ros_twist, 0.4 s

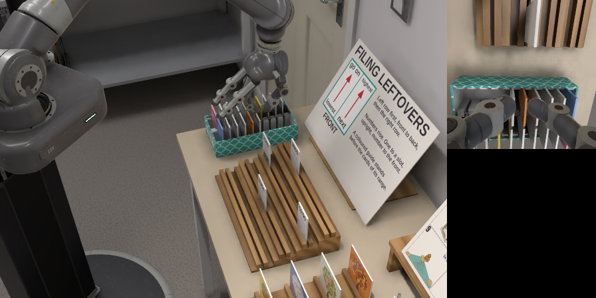R 381 486 950, -8 -8 -99, -65 -75 11, 12, tips 0 -19 176, 30 120 161, 0 17 178, -30 119 161. Base. Camera 1039 -619 1946, -43 61 -67, 84 54 -5

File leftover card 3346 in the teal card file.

twist: {linear: {x: 0.116, y: -0.146, z: 0.023}, angular: {x: 0.02, y: -0.02, z: -0.02}}
gripper: {position: 0.012}
thumb: {thumb_x: 0.000, thumb_y: 0.000, thumb_z: 0.000}
index: {index_x: 0.000, index_y: 0.006, index_z: -0.004}
middle: {middle_x: 0.000, middle_y: 0.000, middle_z: 0.000}
ring: {ring_x: 0.000, ring_y: 0.005, ring_z: -0.004}
cmd_vel: {linear: {x: 0.000, y: 0.000}, angular: {z: 0.000}}
